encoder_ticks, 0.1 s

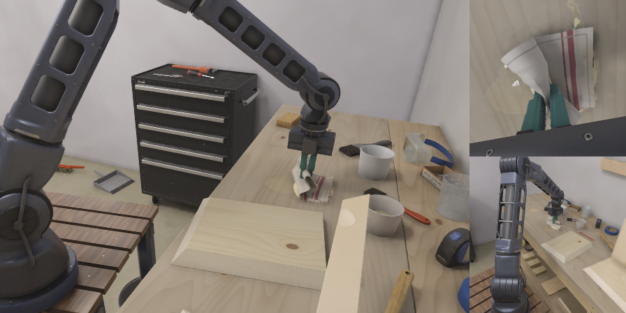R joints -50 27 -29 103 15 55 114, 750 233 1040, -1 0 -100, 99 -17 0, 8. Camera 680 -585 1471, -13 89 -44, 99 17 4
1481,2350,1716,3218,2222,2674,3344,8

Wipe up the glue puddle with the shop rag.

1465,2338,1717,3251,2220,2652,3355,6
